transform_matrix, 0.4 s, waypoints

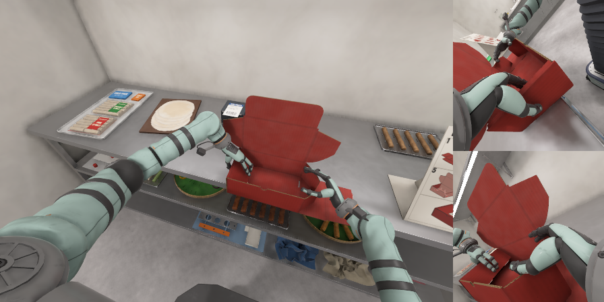R 518 -87 945, 2 99 -11, 99 -1 15, 68, tips 19 8 104, 18 89 104, 0 88 100. L 529 150 906, 0 0 -100, 0 100 0, 54, tips 17 -24 105, 19 -93 103, 4 -87 103. Base. Head 19 41. Camera 102 29 1441, 67 24 -70, 32 -95 -2
right matrix: -0.152 0.988 0.024 0.518 0.116 -0.006 0.993 -0.087 0.982 0.154 -0.114 0.945; gripper: 0.068; thumb: 0.019 0.008 0.104; index: 0.018 0.089 0.104; middle: 0.000 0.088 0.100
left matrix: -1.000 0.005 0.003 0.529 0.005 1.000 -0.002 0.150 -0.003 -0.002 -1.000 0.906; gripper: 0.054; thumb: 0.017 -0.024 0.105; index: 0.019 -0.093 0.103; middle: 0.004 -0.087 0.103
base: 0.000 0.000 0.000
head: 0.331 0.719

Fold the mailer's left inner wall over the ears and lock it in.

right matrix: -0.146 0.989 0.021 0.519 0.107 -0.005 0.994 -0.089 0.984 0.147 -0.105 0.939; thumb: 0.012 0.007 0.104; middle: -0.004 0.088 0.100
left matrix: -1.000 0.004 0.002 0.530 0.004 1.000 0.000 0.150 -0.002 0.000 -1.000 0.905; gripper: 0.038; thumb: 0.016 -0.022 0.105; index: 0.019 -0.068 0.108; middle: 0.003 -0.073 0.105
head: 0.328 0.720
